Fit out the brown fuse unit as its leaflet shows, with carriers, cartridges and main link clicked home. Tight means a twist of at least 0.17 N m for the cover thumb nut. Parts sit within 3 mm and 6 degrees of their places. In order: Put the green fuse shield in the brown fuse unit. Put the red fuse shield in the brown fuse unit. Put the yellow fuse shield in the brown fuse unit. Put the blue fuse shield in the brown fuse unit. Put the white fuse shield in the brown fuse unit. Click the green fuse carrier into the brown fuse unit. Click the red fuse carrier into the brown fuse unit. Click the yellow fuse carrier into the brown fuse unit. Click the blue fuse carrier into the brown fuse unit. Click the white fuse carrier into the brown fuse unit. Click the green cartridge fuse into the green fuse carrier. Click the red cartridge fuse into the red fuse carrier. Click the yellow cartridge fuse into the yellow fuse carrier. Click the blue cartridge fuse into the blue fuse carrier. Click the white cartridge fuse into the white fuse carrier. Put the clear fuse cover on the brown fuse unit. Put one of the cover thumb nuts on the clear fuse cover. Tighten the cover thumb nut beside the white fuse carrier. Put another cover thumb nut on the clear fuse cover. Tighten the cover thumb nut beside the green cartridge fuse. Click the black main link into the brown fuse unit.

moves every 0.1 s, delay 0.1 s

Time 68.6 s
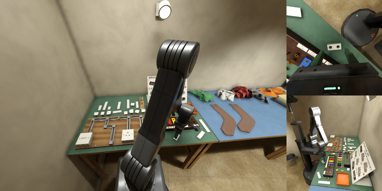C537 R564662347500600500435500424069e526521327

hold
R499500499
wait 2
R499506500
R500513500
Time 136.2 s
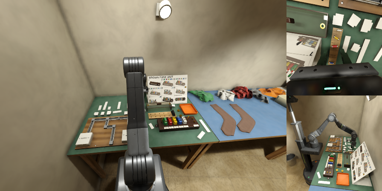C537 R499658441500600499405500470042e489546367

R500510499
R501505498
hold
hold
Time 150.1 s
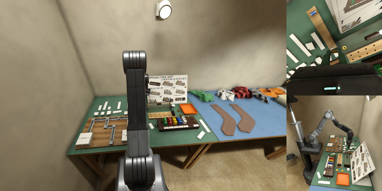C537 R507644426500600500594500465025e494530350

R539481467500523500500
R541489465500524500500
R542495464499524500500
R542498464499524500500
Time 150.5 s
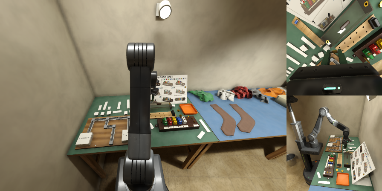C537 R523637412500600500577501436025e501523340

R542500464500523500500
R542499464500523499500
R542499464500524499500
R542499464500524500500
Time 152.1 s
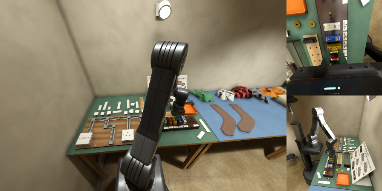C537 R565650376500600500507500400025e521522332

hold
R499499500
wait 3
R499503499
R499506499500500500490
R499506499
R499504499
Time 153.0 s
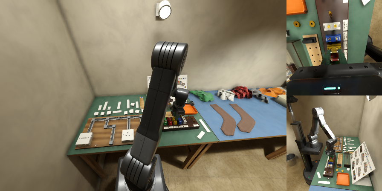C537 R565652376500600500507500400025e522523334

R499504499
R499504500
R499505500
R499507499
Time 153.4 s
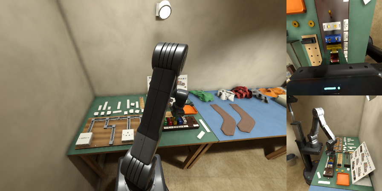C537 R565653376500600500507500400025e522524335

R499508499
R499508499
R499503499
R499500499
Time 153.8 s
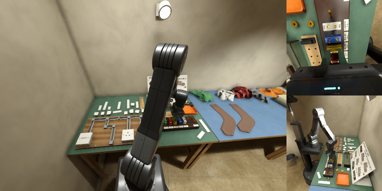C537 R565654376500600500507500400025e523524335

hold
hold
R499499499500500500510
R499499499500500500508
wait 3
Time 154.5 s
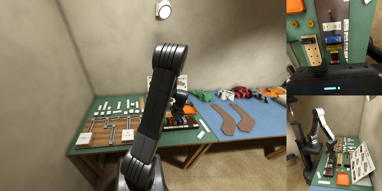C537 R565654376500600500507500400035e522524335

hold
hold
hold
R499490500
R498479500500500500505
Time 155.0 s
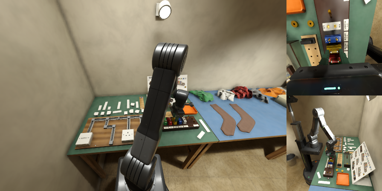C537 R565653376500600500507500400033e522523334

R491467500500499500500
R482462501500497500500
R470471503500492500500
R460486505500488500500
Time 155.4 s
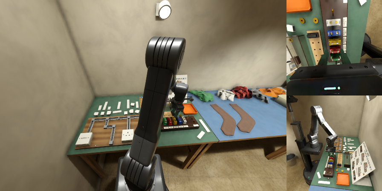C537 R558639377500600500513500401038e514517325

R454498507500485500500
R451503509500483500500
R448505512500482500500
R447506515500482501500
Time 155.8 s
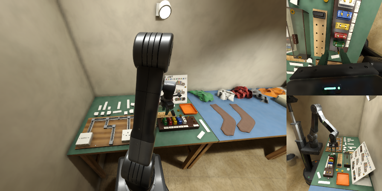C537 R538640382501600500536500407038e505516324

R448506518500481501500
R450507522500481501500
R453507528500481500500
R456506532501482500500
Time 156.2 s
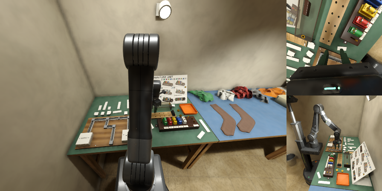C537 R517643391501600500561499421038e497518330

R460507537501482501500
R464507540500481501500
R470507545500481501500
R475507548500481501500
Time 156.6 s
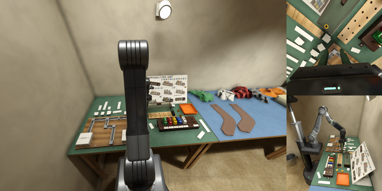C537 R501646409500600500580500440038e491524342

R481507550500482500500
R486506551501482500500
R491505552501481500500
R495505553501481501500
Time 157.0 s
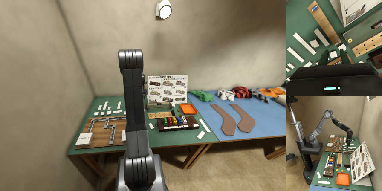C537 R495649431500600500594500465038e487535357

R498506554500482501500
R502506554500482500500
R505505554501482500500
R506507551501482500500
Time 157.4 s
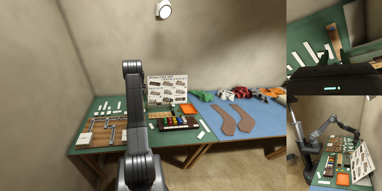C537 R496651454500600499600500491038e487552372

R505515538501487500500
R503523524501493500500
R501521511501497500500
R500516503
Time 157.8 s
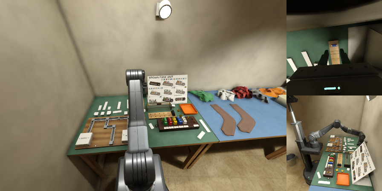C537 R498660466500600499600500505038e488566381

R500509500
R500504499
R500501499
hold
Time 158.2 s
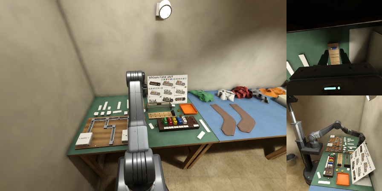C537 R498662467500600500600500505038e488567382

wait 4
R501499498
hold
hold
hold
R500507499500498500500
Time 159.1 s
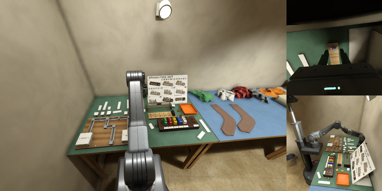C537 R498662466500600500600500505038e488567382

R500515498500495500500
R500518498500496500500
R500513498501498500500
R500508499501499500500
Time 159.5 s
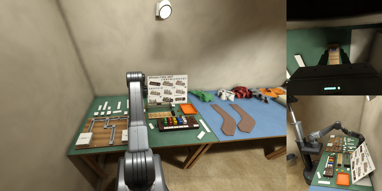C537 R498668466500600500600500509038e488569383

R500504499
hold
hold
R500499499500500500484
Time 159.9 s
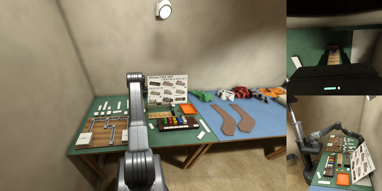C537 R498670466500600500599500510038e488570383

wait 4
R500499499500500500495
hold
hold
R500489499
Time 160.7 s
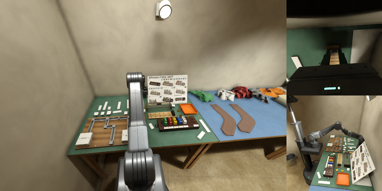C537 R498670466500600500599500510025e488570383

R500477498
R499461496
R498451491
R496449480500503500500
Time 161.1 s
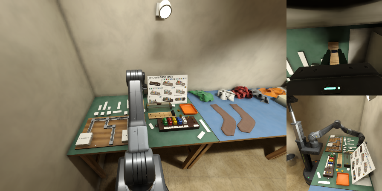C537 R497656464500600500599500510025e488562379

R493456468500507500500
R490467456499512500500
R489479449499515500500
R488487445500517500500
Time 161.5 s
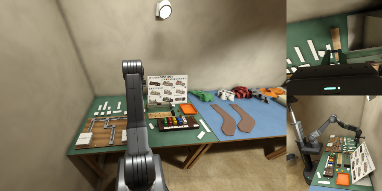C537 R493642448500600500600500494025e486542364

R488490443500517500500
R490491443499517500500
R492491443499516500500
R495491443500516500500
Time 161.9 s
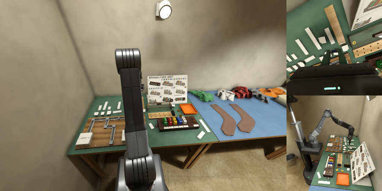C537 R488638424500600500595500470025e485528347

R500490443500517500500
R505490443499517501500
R511489444499517501500
R519488447500517500500
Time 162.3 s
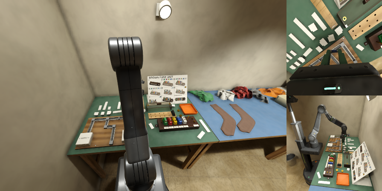C537 R490634400500600500585500447025e487517328

R526487451500516500500
R534487456499516500500
R541488463499517500500
R548488471499517499500
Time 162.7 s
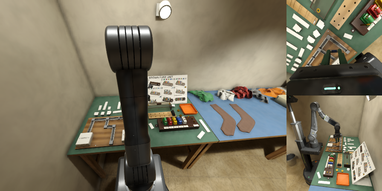C537 R503629381499600500569501428025e493511310

R552488479499516499500
R555489486500516499500
R557490492500517499500
R558491497500517499500
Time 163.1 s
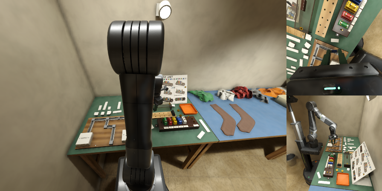C537 R526624374500600500549501413025e498510305

R558491500500516499500
R555492503500515499500
R552494505500515500500
R553499506499515500500
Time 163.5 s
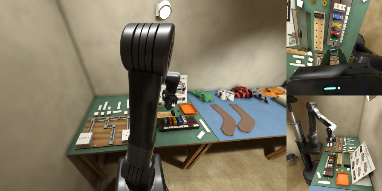C537 R549621374499600500527501404025e505511310

R555506506499515499500
R551518506500513499500
R543531505501510499500
R530544503
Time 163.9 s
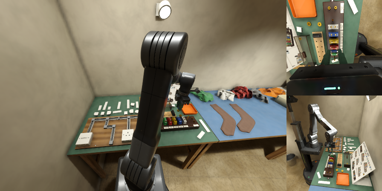C537 R570628376499600500508500400025e517517322

R518550502500501499500
R508547501
R502537500
R499522499
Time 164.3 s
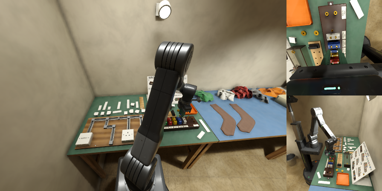C537 R575648376500600500507500400025e526524332

R499510499
R499503499
hold
hold
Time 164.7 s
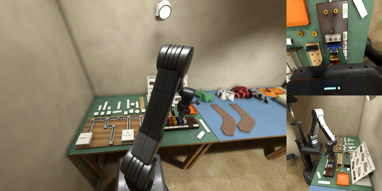C537 R575650376500600500508500400025e527525334

hold
hold
hold
R498499500
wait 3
R498502499
R498505499500501500490
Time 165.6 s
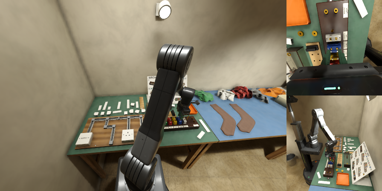C537 R575651377500600500508500400025e527525334

R498506499
R499505499500500500500
R499503499
R499503499
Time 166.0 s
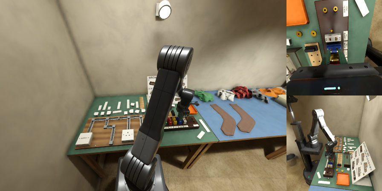C537 R574653376500600500507500400025e527526335

R499506499
R499508499
R499508499
R499506499
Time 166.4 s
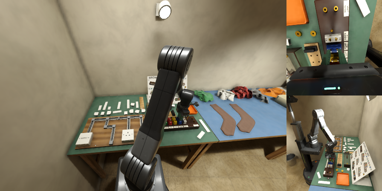C537 R575654377500600500508500400025e528526336

R499503499
R499500499
hold
hold
